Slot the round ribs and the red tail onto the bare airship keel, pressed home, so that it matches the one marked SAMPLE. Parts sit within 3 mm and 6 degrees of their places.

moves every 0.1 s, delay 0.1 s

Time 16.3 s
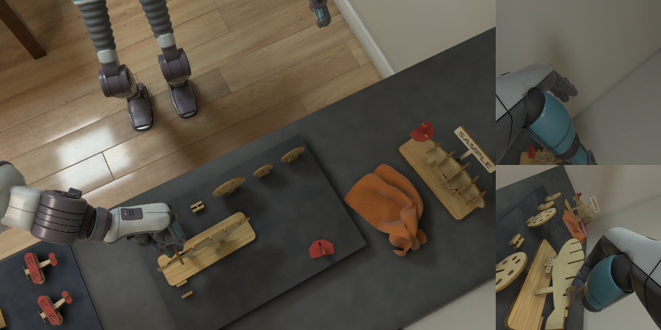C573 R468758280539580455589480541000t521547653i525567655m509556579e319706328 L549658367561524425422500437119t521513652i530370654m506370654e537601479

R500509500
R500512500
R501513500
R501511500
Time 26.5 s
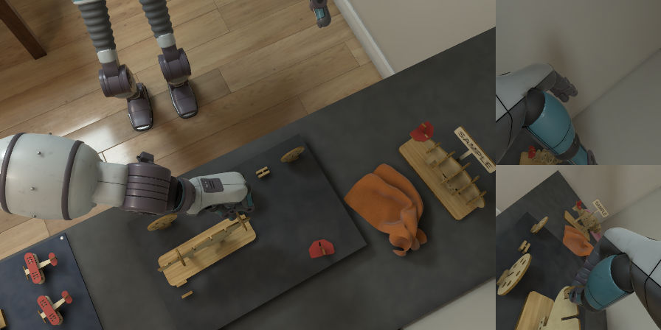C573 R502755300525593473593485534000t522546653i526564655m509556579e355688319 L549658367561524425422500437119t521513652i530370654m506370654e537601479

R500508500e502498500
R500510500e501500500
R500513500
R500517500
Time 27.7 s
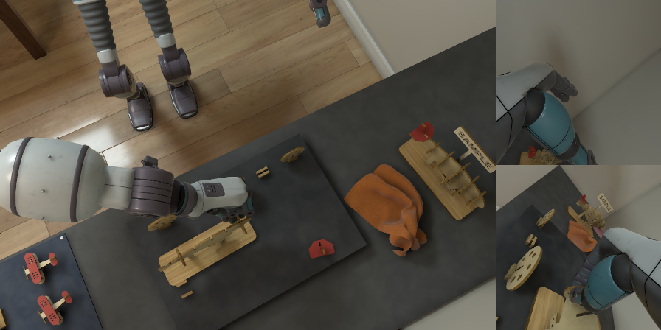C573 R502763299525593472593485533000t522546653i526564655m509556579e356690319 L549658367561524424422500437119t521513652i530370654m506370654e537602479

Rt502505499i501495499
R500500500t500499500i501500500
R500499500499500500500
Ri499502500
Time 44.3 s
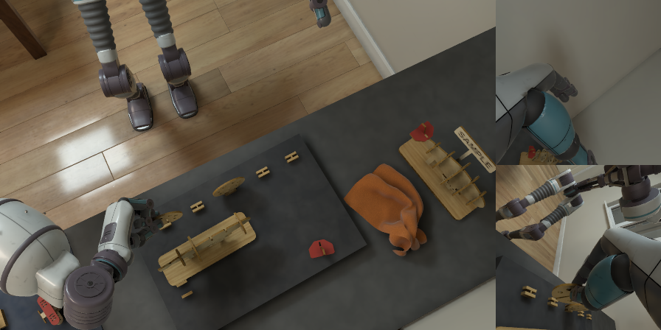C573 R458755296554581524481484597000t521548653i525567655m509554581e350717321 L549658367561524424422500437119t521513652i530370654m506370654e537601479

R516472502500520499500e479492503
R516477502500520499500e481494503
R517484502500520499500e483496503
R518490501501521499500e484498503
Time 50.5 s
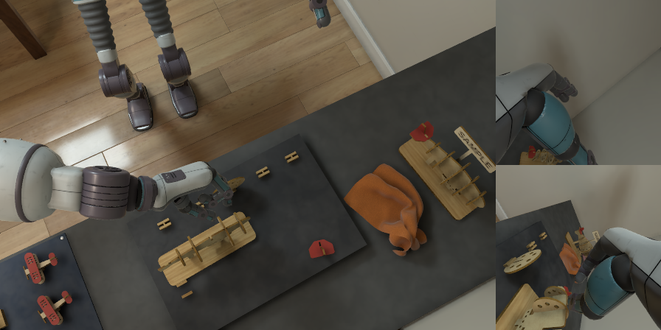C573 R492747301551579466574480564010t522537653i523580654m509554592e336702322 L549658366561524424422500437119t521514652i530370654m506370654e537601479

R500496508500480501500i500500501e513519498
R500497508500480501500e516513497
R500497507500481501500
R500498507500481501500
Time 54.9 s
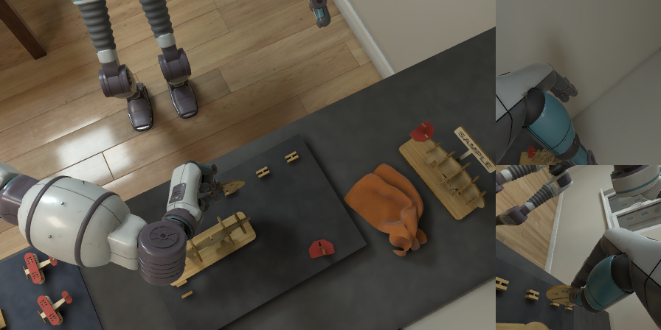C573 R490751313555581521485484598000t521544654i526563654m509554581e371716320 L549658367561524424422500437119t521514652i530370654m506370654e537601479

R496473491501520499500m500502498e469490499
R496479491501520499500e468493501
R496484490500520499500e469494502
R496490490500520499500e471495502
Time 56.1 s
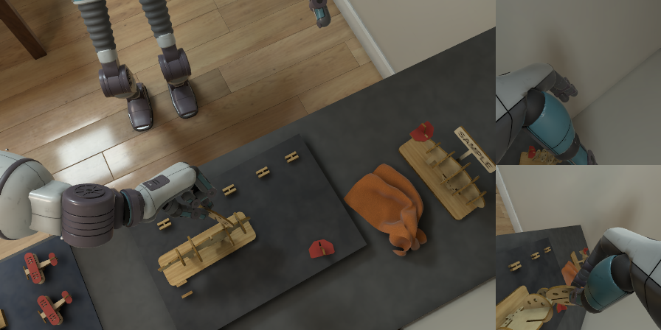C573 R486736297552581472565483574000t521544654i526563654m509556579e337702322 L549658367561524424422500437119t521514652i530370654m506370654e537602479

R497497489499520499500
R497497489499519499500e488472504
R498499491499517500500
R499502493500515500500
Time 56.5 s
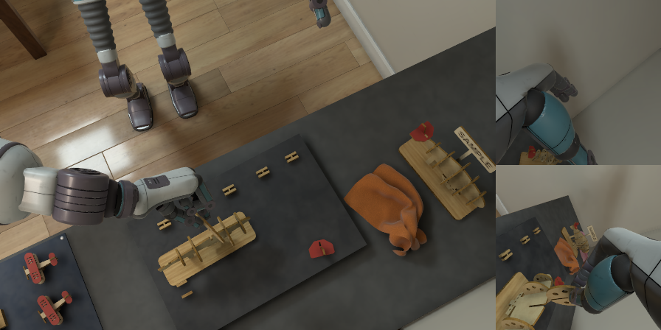C573 R485734292543581460582483554000t522544653i526563654m509556579e332691324 L549658367561524424422500437119t521514652i530370654m506370654e537601479

R500508497500512500500
R500509498500509499500
R500506500499505500500
R499503500e499492501
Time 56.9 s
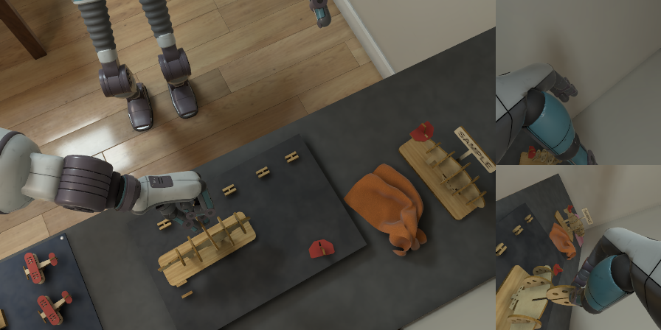C573 R484737291537581455589483543000t522544653i526563654m509556579e332686324 L549658367561524425422500437119t521514652i530370654m506370654e537601479

hold
hold
R502500501500502500500
R503501502500504499500
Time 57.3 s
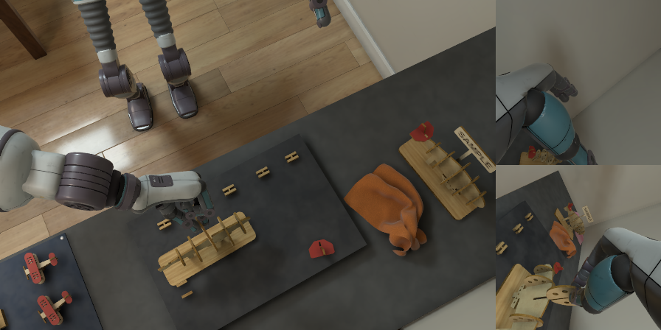C573 R484738291537581454589483542000t522544653i526563654m509556579e332684324 L549658367561524425422500437119t521514652i530370654m506370654e537602479

R504503502500505499500
R502506502500504500500
R502511501t504513497i500497499e503498499
R500517500500501500500e503504499
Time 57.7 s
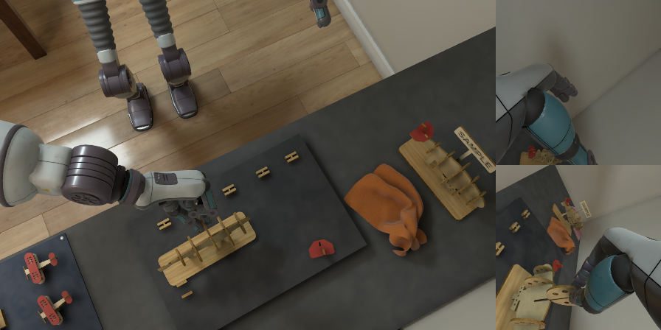C573 R486739292535581452591483537000t522544653i526563654m509556579e333682324 L549658367561524425422500437119t521513652i530370654m506370654e537602479

R500520500e503507498
R500518500 Le501501501
R500510500
hold
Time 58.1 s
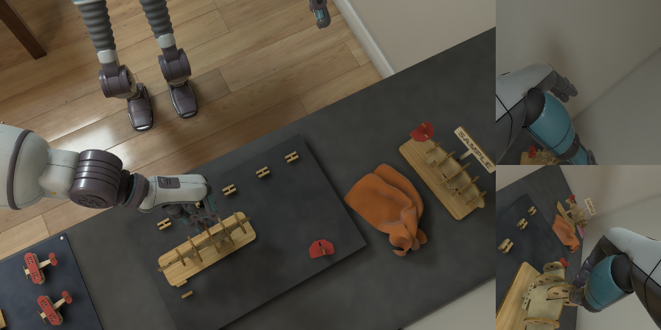C573 R486746292535580452591483536000t522545654i525564655m509556579e334684324 L549658366561524424422500437119t521514652i530370654m506370654e537602479

R500502501
hold
hold
R500501500500499500500
R500502500
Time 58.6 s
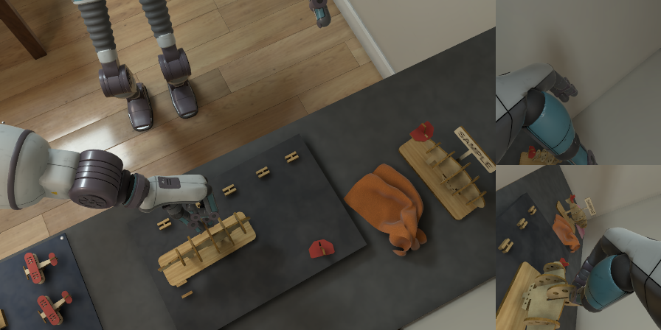C573 R486747292534581452592483536000t522545654i525564655m509556579e334684324 L549658367561524425422500437119t521514652i530370654m506370654e537602479

R499503500499498501500
R499503500
R500505500500499501500
R500508500
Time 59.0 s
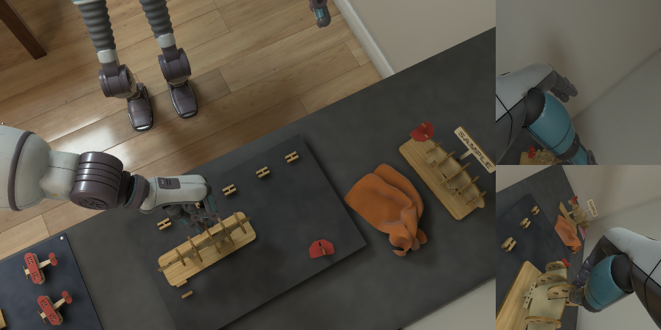C573 R485748292535580452591484539000t522545654i525564655m509556579e334685324 L549658367561524425422500437119t521514652i530370654m506370654e537602479

R500513500
R500517499500499500500
R501519499
R501518500
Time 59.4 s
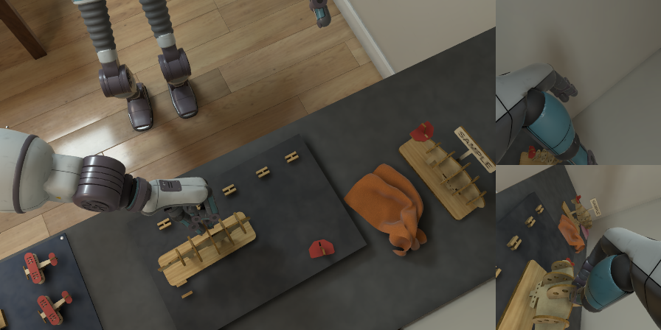C573 R486753292535581452591484539000t522545654i525564655m509556579e335687323 L549658367561524425422500437119t521514652i530370654m506370654e537602479

R500515501
R500510500
R500505500
hold
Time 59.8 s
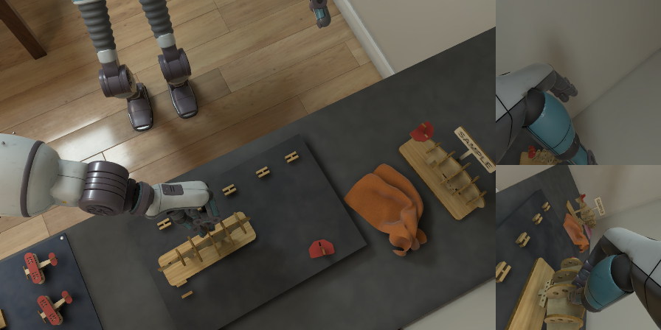C573 R486759292535581453591484539000t522545654i525564655m509556579e335691323 L549658367561524425422500437119t521514652i530370654m506370654e537602479

R500502500
hold
Rt503509498i501496499
R500500500t501503499i500499500
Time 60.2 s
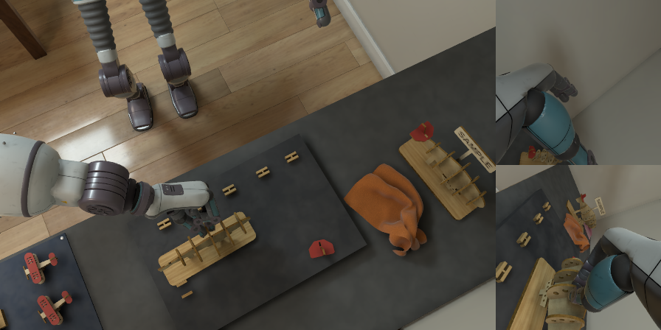C573 R486759292535581452590484539000t522545654i525564655m509556579e335691323 L549658367561524424422500437119t521514652i530370654m506370654e537602479

Rt500499500i500501500
hold
Rt501499500i500501500
R500500500
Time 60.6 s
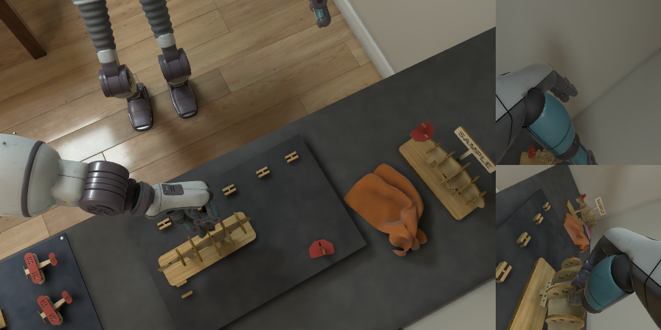C573 R486759292535581453591484539000t521542654i525563655m509556579e335691323 L549658367561524425422500437119t521514652i530370654m506370654e537602479

R500498500t501498499i499506501
R499488501t500495499i497515502m500499504e499491501
R502477501t500491499i497519500m500500507e500486501
R518473499500502500500t500491500i498515499m500500507e514483498
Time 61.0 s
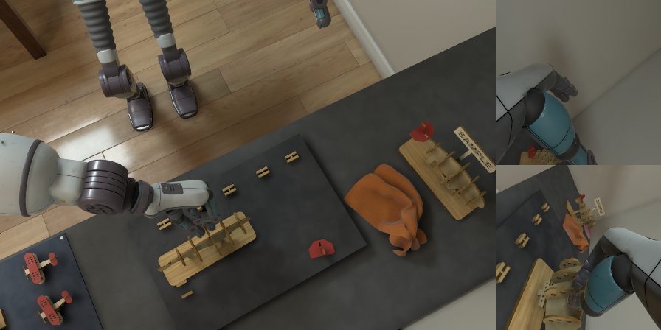C573 R486756292535581452590484539003t522539653i524569656m509555581e335690323 L549658366561524425422500437119t521514652i530370654m506370654e537602479

R538479497500504500500t500496500i499508498m500500508e536489493
R553486494500506500500i500502499m500500503e550494491
R557496492500507500500t500502500m499500503e554500492
R559498490499507499500t500503500i500499500m499500503
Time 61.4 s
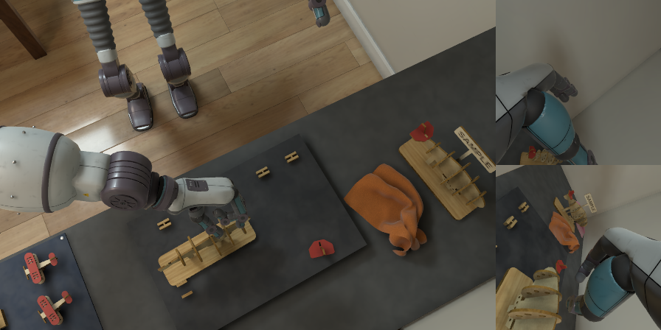C573 R501748291532581451593484534014t522533653i523580655m509555589e347686321 L549658367561524425422500437119t521514652i530370654m506370654e537601479

R558501491499506499500t500503500
R557507492500506500500m500500502e558512499
R557510492499506500500m500500502e559513502
R557514492499506499500e558516505
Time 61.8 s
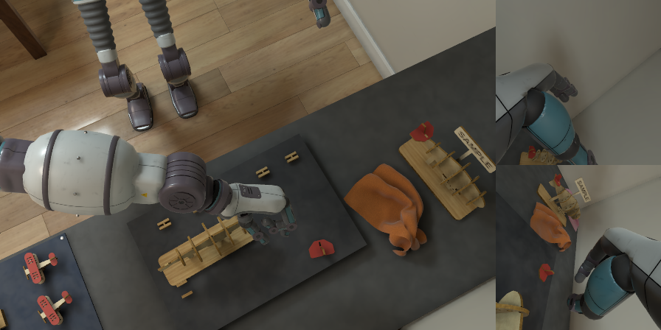C573 R527750286527582449596484525011t522536653i523580655m508555592e377689319 L548658367561524425422500437119t521514652i530370654m506370654e537601479

R556517492499506499500e557519508
R551522492499506499500e554522510
R543529494499506499500e548526511
R528534495499505499500
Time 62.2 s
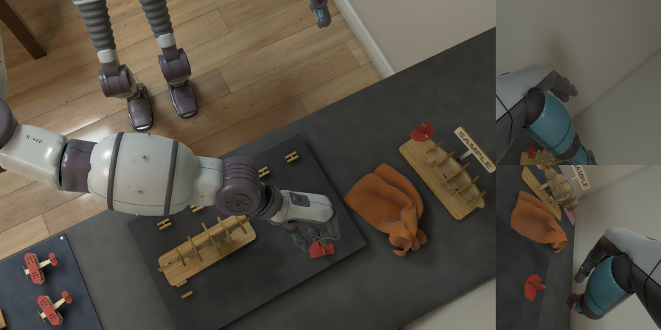C573 R546758284523582447597484518011t522536653i523580655m508555593e395695322 L549658367561524425422500437119t521514652i530370654m506370654e537601479

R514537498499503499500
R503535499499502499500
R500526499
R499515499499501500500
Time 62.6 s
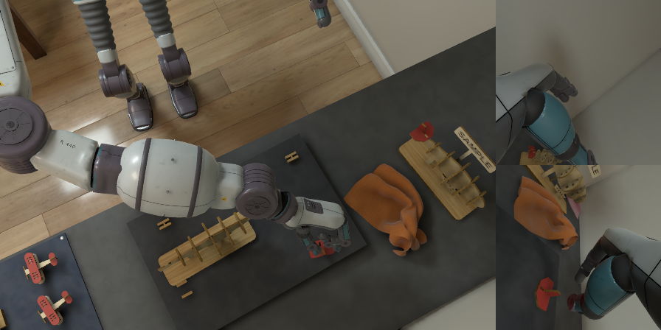C573 R551771283522582446598483514011t522536653i523580655m508555593e404705325 L549658366561524425422500437119t521514652i530370654m506370654e537601479

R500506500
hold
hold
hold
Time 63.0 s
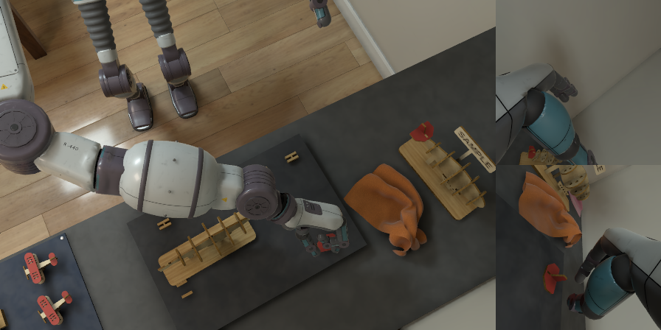C573 R551774283521581445598483513011t522536653i523580655m508555593e405709325 L549658367561524425422500437119t521514652i530370654m506370654e537601479

hold
hold
R507496505t500499500i500501500
R514492510500501500500e513496504
R523494516500502500500e520499508
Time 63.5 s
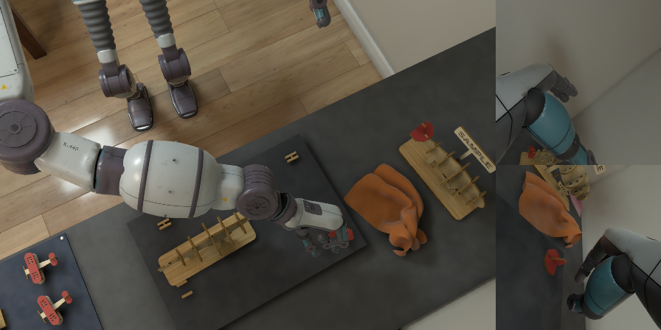C573 R552774283521581445598483513011t522536653i523580655m508555593e405709325 L549658366561524425422500437119t521514652i530370654m506370654e537601479

R526499518500503500500e523511510
R523504517e519523510
R516506511499502500500e512526509
R508504505e506519506
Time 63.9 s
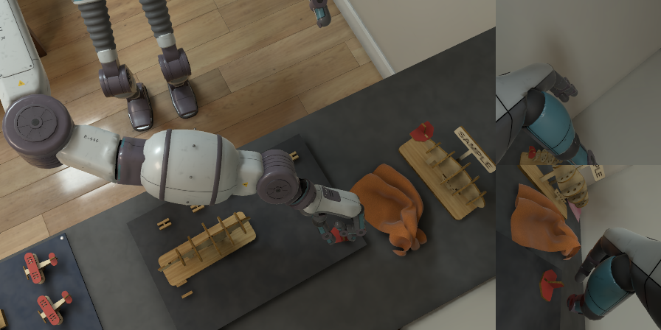C573 R562773290519582445598484510012t522535653i523581655m508555593e415715330 L549658367561524425422500437119t521514652i530370654m506370654e537602479

Re501509503
R499500500500500499500
hold
R500502500t500501500i500499500
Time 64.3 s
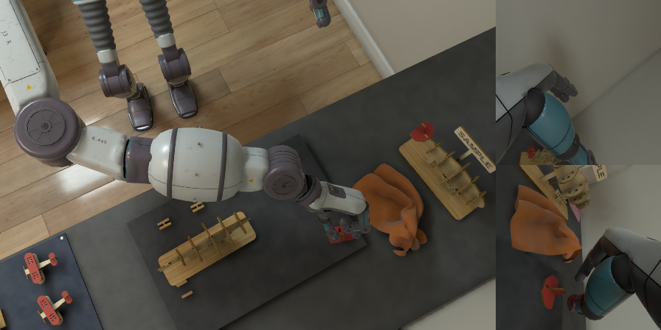C573 R563773291519581445598483509012t522535653i523581655m508555593e415717330 L549658366561524424422500437119t521514652i530370654m506370654e537601479

R500506500t499505500i500495500
R500512501500499499500
R500517501t500504500i501495500
R500517500t500504500i500495500
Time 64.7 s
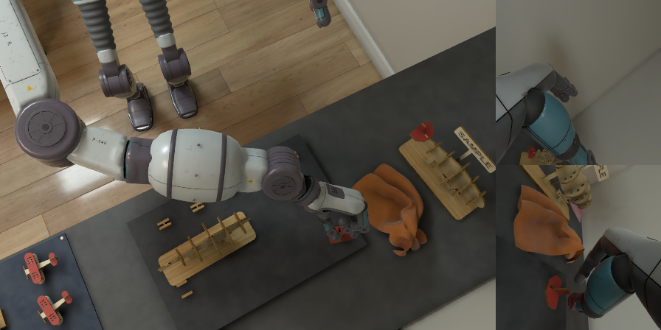C573 R563776291520581445598483510007t521539653i523577655m508555593e415719330 L549658367561524425422500437119t521514652i530370654m506370654e537601479

R500513500t500504500i500495500e499517503
R500507501t500504500i500495500e498516503
Rt500504500i501495500e498510502
R500499500t500504500i501495500
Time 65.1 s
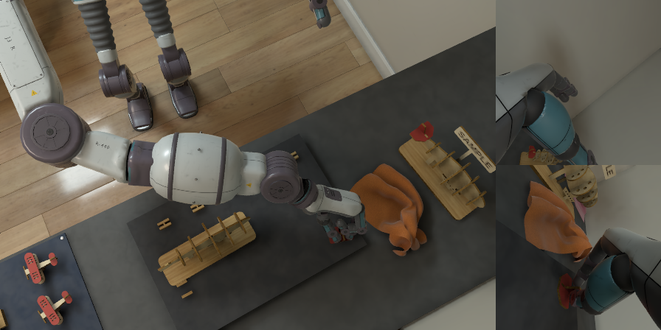C573 R563782291520581445598482510000t521544653i524570655m508555593e414726332 L549658366561524424422500437119t521514652i530370654m506370654e537601479

Rt500504500i501495500
Rt500502500i500498500
Rt500503499i500496498m500499499
R500499500t501506498i501492497m500499496
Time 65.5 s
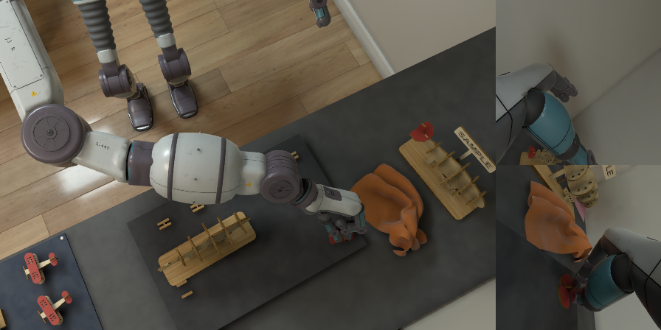C573 R563781291520581445598482510000t521546654i525568656m508555593e414726332 L549658367561524424422500437119t521514652i530370654m506370654e537601479

R499489499t501510497i501492497
R496477499500501500500t502512496i501495497m500500496
R485467497500506500500t502511497i501496498m501500496
R473464495501511500500t502511496i501494497m501500496e478486488
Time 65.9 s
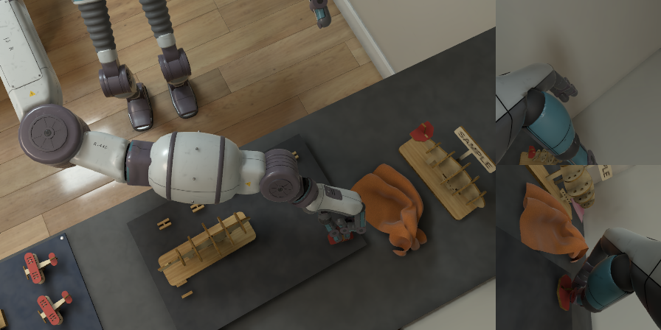C573 R562777291520581445598482510000t521545653i525565655m508554589e414724331 L549658366561524424422500437119t521514652i530370654m506370654e537601479

R464461492500514500500t502508498m500500496e472485486
R460459491500516500500e472484487
R458462491500517500500i502491497m500500496e473485489
R458461490500517500500e474482490
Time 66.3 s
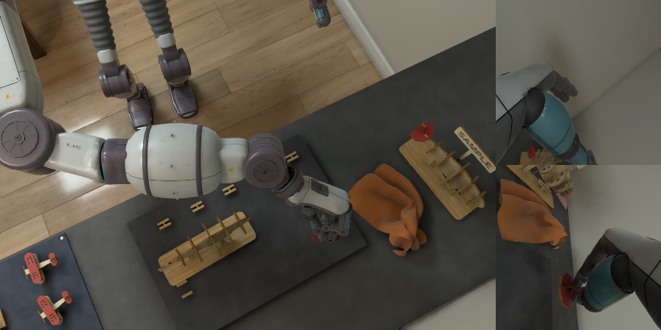C573 R546760288509581442598482489000t521548653i525567655m509554584e400717325 L549658366561524424422500437119t521514652i530370654m506370654e537602479

R454468490500518501500m500500496e474484491
R450475490500519501500e473488492
R446484488500519501500m500501498e471493493
R444493488500519501500e469497494
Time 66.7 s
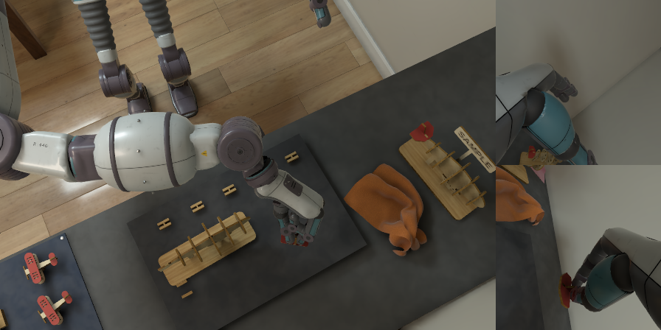C573 R526747284495581442592481466000t521548653i526567655m509554579e388712321 L549658367561524424422500437119t521514652i530370654m506370654e537601479

R443500487500519501500e469499495
R444501487500519501500e470499496
R443501487500518501500e470500497
R443500488500518501500e471500498
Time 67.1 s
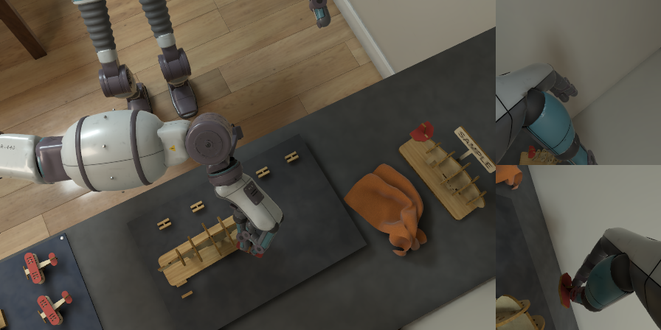C573 R506747280483581445582481446000t521548653i526567655m509555579e378712320 L549658366561524424422500437119t521514652i530370654m506370654e537602479

R443501487501519501500e472501499
R443501487501519501500e473499499
R443502487500519501500e473497500
R445502487500518501500e474492500
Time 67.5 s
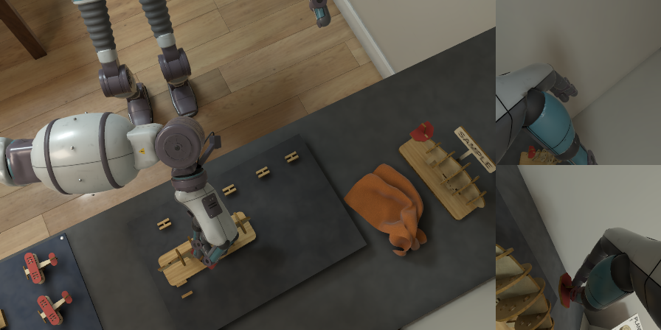C573 R482747275470582451566481427000t521548653i526567655m509555579e366713319 L549658367561524424422500437119t521514652i530370654m506370654e537602479

R454508489500517501500e481496501
R465516492501515501500e489504501
R481522495501511501500e499509501
R493522497500507501500
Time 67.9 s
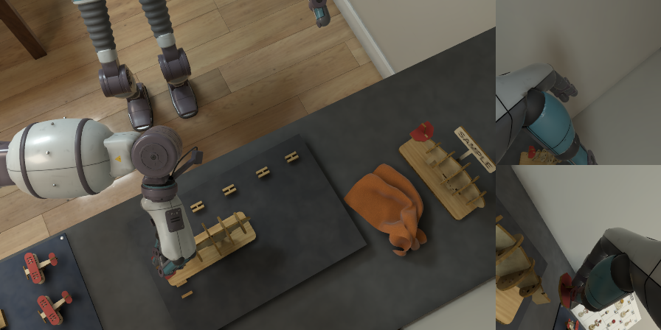C573 R462749271460582460548481414000t521548653i526567655m509555579e356712320 L548658367561524424422500437119t521514652i530370654m506370654e537601479

R500514499
R501506500500501501500
R500501501
hold
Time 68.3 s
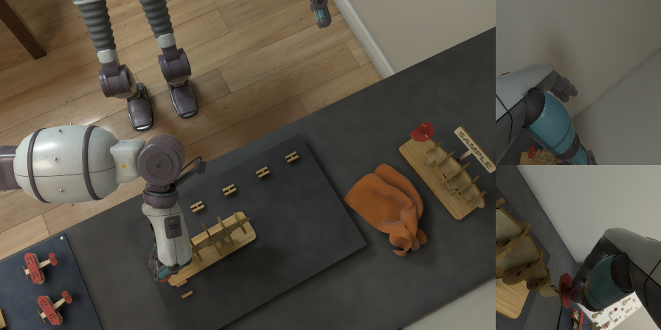C573 R460755271457582462543482411000t521548653i526567655m509555579e357715320 L549658366561524425422500437119t521514652i530370654m506370654e537602479

hold
hold
R501502500499502501500
R501504500498503501500
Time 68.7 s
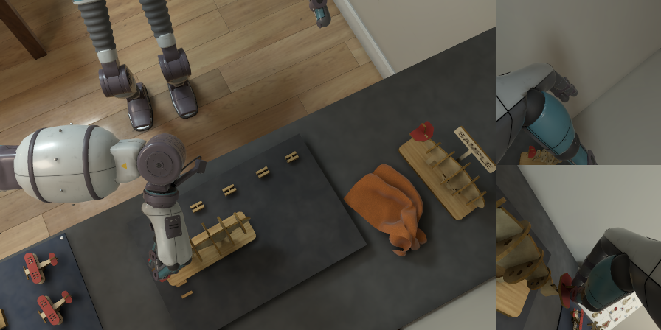C573 R460755271456582463542482411000t521548653i526567655m509555579e357715320 L549658367561524425422500437119t521514652i530370654m506370654e537602479

R501505501498503502500
R500504500498503502500
R500504500498503502500
R500504500498503501500
